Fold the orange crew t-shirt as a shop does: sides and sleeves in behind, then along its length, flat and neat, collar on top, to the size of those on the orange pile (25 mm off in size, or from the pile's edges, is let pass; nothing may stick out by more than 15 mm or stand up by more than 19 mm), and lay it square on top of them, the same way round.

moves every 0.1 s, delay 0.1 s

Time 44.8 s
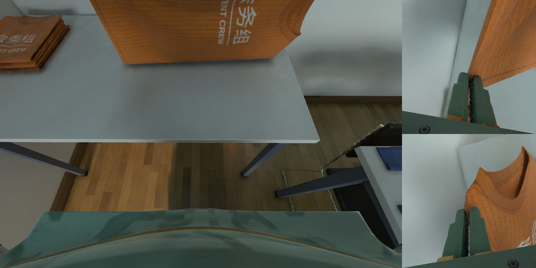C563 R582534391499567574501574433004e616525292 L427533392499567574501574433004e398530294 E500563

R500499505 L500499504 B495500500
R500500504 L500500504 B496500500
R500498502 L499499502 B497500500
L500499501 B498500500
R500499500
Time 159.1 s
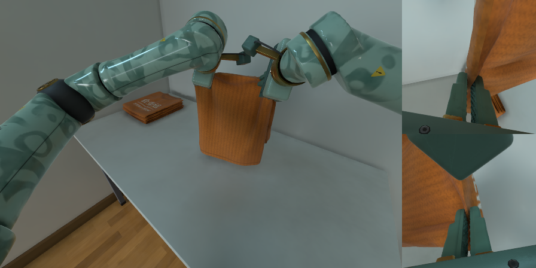C536 R546531360501545589525414544005e602528270 L511530378511547587475587456007e441538323 E520536

Le526542500
Le530541496
L500499499e533539493
Le536535490
Le538532488
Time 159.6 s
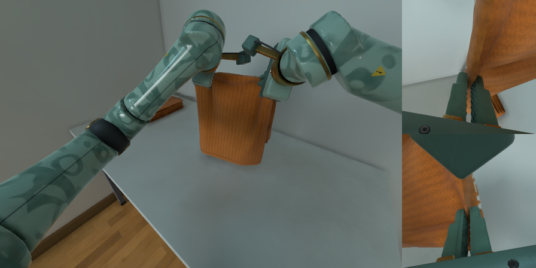C536 R546531360501545589525414544005e602528270 L511531379512547587475586456007e456558321 E520536

Le538527485
Le538522483
R500499499501500500500 L500498498e537518482
L500498498501499500500e529512486
R500499499 Le515505493
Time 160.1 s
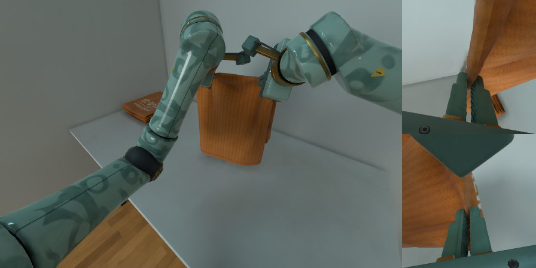C536 R546531360501545589525413543005e602528270 L511531379512548587475586456007e475569314 E520536

L500498499
hold
hold
hold
hold
hold
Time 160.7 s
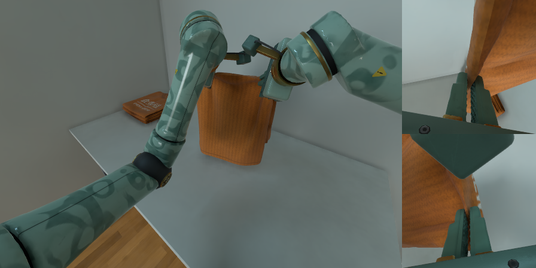C536 R546531360501545589525413543005e602528270 L511531378511547588476587456007e475569313 E520536

hold
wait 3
R500497507500501499500e495491501 L501496507501500500500
R501494515501501498500e492488502 L503493515502499500500
R501492519e490492504 L502492519
R502494518502500499500e491498505 L502493518502500499500
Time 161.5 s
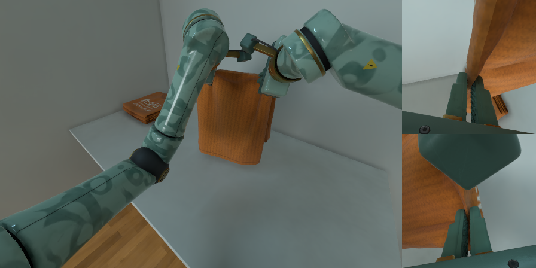C536 R547530365503544590524413543005e599524271 L512529384510546588476587457007e473565315 E520536

R503493518502500499500 L502492518
R502492518502499499500e491497504 L502493518502500499500
R502492518502499499500e490492503 L501493518503500499500
R502493518503500499500 L501493518503500499500
R502493518 L502492518502500499500
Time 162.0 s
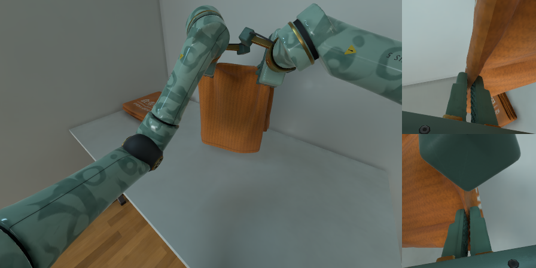C536 R548527375503542591522411540005e594523274 L513526394510543590477589460007e470559318 E520536

R502494518502500499500 L502493518502500499500
R503492519502500499500 L502493519502500499500
R502492518502500499500 L501493518502500499500
R502492518503500499500 L502493518502500498500
R502493518 L502493518503500499500
